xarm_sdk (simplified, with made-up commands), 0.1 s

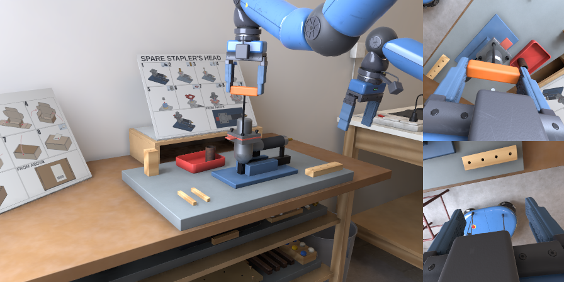R 490 -165 203, 20 -1 -98, -3 -100 0, 94. L 650 106 296, 0 0 -100, 84 55 0, 75. Base. Camera -100 740 419, 79 -56 -27, -57 -82 2
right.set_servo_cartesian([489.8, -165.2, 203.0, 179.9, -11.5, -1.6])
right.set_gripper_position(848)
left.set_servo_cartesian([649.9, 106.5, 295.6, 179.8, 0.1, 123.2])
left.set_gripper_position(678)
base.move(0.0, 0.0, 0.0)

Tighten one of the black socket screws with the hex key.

right.set_servo_cartesian([489.8, -165.1, 203.0, 179.9, -11.5, -1.6])
left.set_servo_cartesian([649.0, 106.0, 291.5, 179.8, 0.1, 123.4])
left.set_gripper_position(588)
base.move(0.2, 0.0, 0.0)
